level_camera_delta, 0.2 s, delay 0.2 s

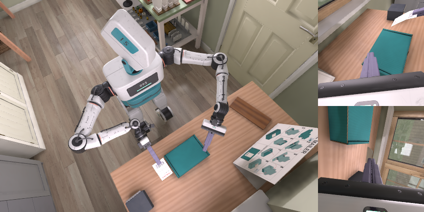R -96 1024 102, 51 39 -77, 21 -92 -33, 0. L 176 1038 176, -32 61 -72, -91 0 41, 0. Base. Camera 1954, -8 91 40, 100 9 0

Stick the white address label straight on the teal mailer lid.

R579507550493500495499 L500500500500500500501 B500500500
